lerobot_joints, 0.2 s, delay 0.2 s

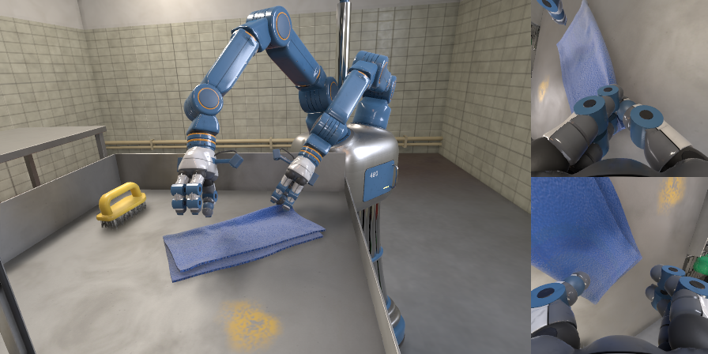R joints 67 30 -8 81 29 28 -48, 260 -759 1022, 36 -33 -87, 57 -66 49, 70, tips 0 -47 116, 15 46 117, -15 45 118. L joints -62 88 7 56 24 15 -7, 250 -531 967, -2 -71 -70, -70 51 -50, 0, tips 0 4 116, 17 -5 118, -20 -10 120. Torso joints 253. Camera 812 -989 1275, -77 56 -32, 60 80 -4
{"right_j1.pos": 67.3, "right_j2.pos": 29.7, "right_j3.pos": -7.6, "right_j4.pos": 80.6, "right_j5.pos": 28.5, "right_j6.pos": 28.3, "right_j7.pos": -48.3, "right_grip.pos": 61, "right_thumb_x.pos": 0.0, "right_thumb_y.pos": -47.1, "right_thumb_z.pos": 116.0, "right_index_x.pos": 15.1, "right_index_y.pos": 45.6, "right_index_z.pos": 117.2, "right_middle_x.pos": -15.2, "right_middle_y.pos": 45.3, "right_middle_z.pos": 117.7, "left_j1.pos": -62.2, "left_j2.pos": 88.1, "left_j3.pos": 6.8, "left_j4.pos": 56.2, "left_j5.pos": 24.0, "left_j6.pos": 15.1, "left_j7.pos": -6.8, "left_grip.pos": 0, "left_thumb_x.pos": 0.0, "left_thumb_y.pos": 3.5, "left_thumb_z.pos": 115.5, "left_index_x.pos": 16.8, "left_index_y.pos": -4.5, "left_index_z.pos": 118.0, "left_middle_x.pos": -19.6, "left_middle_y.pos": -9.9, "left_middle_z.pos": 120.3, "t1.pos": 252.9}

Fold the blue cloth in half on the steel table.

{"right_j1.pos": 64.6, "right_j2.pos": 32.0, "right_j3.pos": -8.2, "right_j4.pos": 77.6, "right_j5.pos": 33.9, "right_j6.pos": 32.6, "right_j7.pos": -34.7, "right_grip.pos": 62, "right_thumb_x.pos": 0.0, "right_thumb_y.pos": -47.4, "right_thumb_z.pos": 116.0, "right_index_x.pos": 15.1, "right_index_y.pos": 45.7, "right_index_z.pos": 117.3, "right_middle_x.pos": -15.2, "right_middle_y.pos": 45.7, "right_middle_z.pos": 117.7, "left_j1.pos": -62.2, "left_j2.pos": 88.0, "left_j3.pos": 6.8, "left_j4.pos": 56.2, "left_j5.pos": 24.0, "left_j6.pos": 15.1, "left_j7.pos": -6.8, "left_grip.pos": 0, "left_thumb_x.pos": 0.0, "left_thumb_y.pos": -5.1, "left_thumb_z.pos": 109.6, "left_index_x.pos": 15.1, "left_index_y.pos": 2.3, "left_index_z.pos": 114.1, "left_middle_x.pos": -15.0, "left_middle_y.pos": 2.6, "left_middle_z.pos": 114.5, "t1.pos": 252.9}
